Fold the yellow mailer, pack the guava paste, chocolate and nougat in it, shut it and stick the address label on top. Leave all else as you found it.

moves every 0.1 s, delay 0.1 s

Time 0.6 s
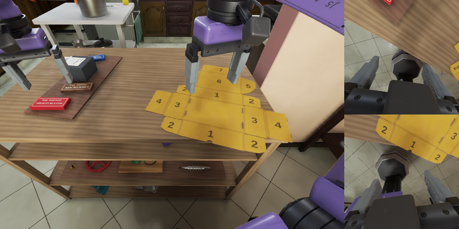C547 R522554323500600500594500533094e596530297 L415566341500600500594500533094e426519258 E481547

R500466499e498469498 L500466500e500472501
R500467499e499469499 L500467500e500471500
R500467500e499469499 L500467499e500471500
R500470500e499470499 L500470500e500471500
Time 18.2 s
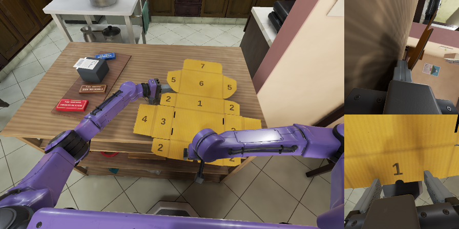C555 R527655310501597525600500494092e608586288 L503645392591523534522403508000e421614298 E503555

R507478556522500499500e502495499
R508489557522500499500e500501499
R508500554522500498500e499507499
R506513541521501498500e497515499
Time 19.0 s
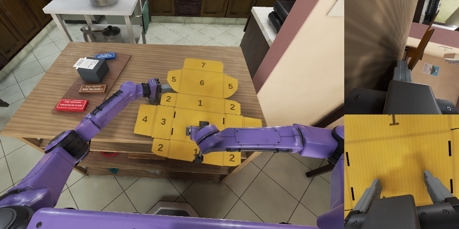C555 R530653336504579562600500494092e608589287 L503645392591523534522403508000e421614298 E503555

R500519498 L499475479500515498500
L499470469500522498500
R500514497 L499470460500525498500
L500477453500526500500
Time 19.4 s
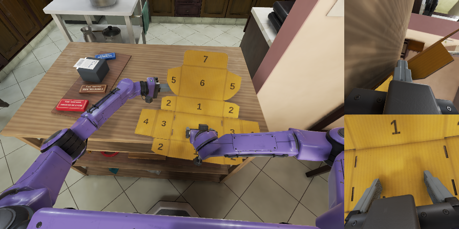C555 R530656337504575566600500493092e608591288 L502640387595522523521402505000e418612299 E503555

L501484450500527502500e489493500
L504492449500527504500e494494502
L506500450500526507500e498494503
L507509454501522512500e495493502
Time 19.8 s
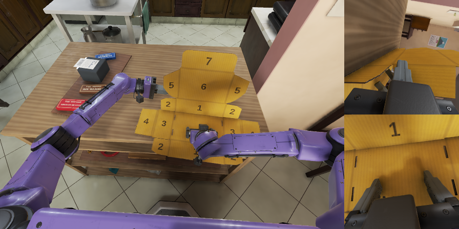C555 R531656337505575566600500493092e608592288 L502633373597523497523403498000e414610299 E503555

L507515459502516515500
L506520464503509518500
L505521469503503520500
L504522476503497521500
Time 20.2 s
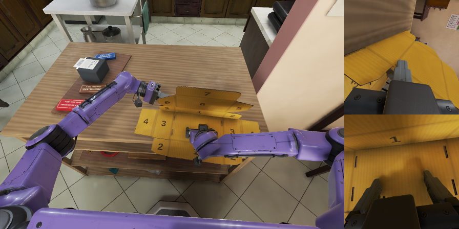C555 R530656337504575566600500493092e607592288 L504636359591536479535407491000e411608299 E503555

L503521483503493519500
L501515491503493513500
L499508499501495507500
L492501513500496503500e498498500
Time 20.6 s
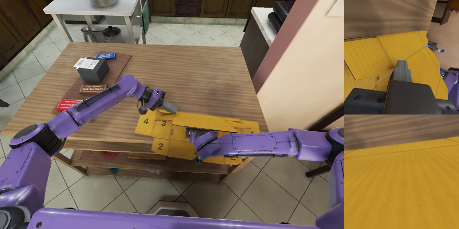C555 R530656337504575567600500493092e608592288 L504642353582555485554417490000e405604298 E503555

L483496528499495502500e501496502
L474497541500493501500e504496505
L469500547500492500500e506496506
L465510550500491501500e509499506
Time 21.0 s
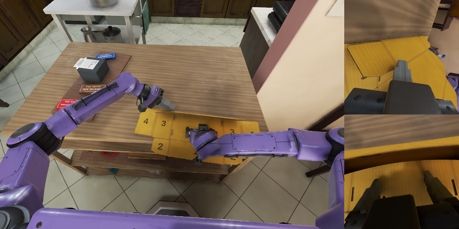C555 R530656337504574567600500493092e607592288 L501640358582557489556418493000e404602299 E503555

R501511497495500500500 L463522550500490502500
R505502499488500501500 L469533542500487501500
R510493502481500501500 L479537529501486501500
R514493514475500501500e506480501 L488532515501488501500
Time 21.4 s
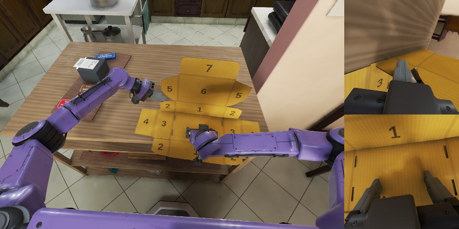C555 R531656336504576565600500493092e608591287 L491645372582557497557418499000e408603300 E503555

R515495526474500502500e499483505
R511502530473500502500e491489510 L497508503
R506509527474499503500e485495513
R503515518481499502500e487501510
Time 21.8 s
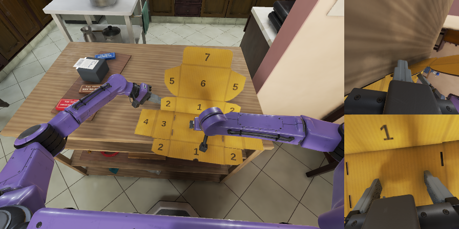C555 R535655342504591542600499493092e608585288 L488653376582558506557418504000e407605298 E503555

R501519509e491505506
R501516503496500501500e494507503
hold
hold
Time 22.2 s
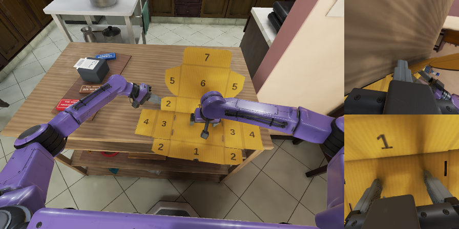C555 R535657347502596526600500494091e605585292 L488653376582558507557418504000e407605299 E503555

hold
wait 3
L501502503
L501503504
L502504506
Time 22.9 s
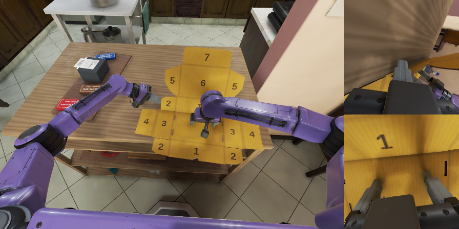C555 R536657348501597526600500494091e605585292 L488653376582557507557418504000e407605299 E503555

hold
hold
R501514502
hold
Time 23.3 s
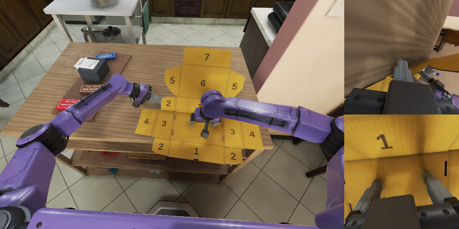C555 R536657347501597526600500494091e605585292 L488653377582557507557418504000e408605300 E503555

hold
L507499482501501503500
L515495461504502506500e470495484
L527489447506503509500e467490484
L536486448506503509500e478488491
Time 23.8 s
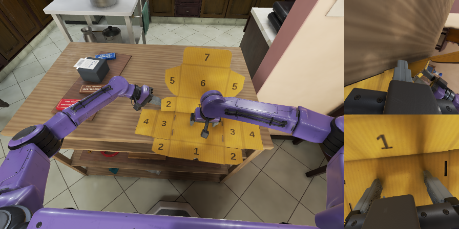C555 R536657347501597525600500494091e605585292 L491652370579560507561420501000e404604298 E503555

L545489462506503510500e497488504
L550496477506503510500
L549504493507503510500
L543510504507503510500
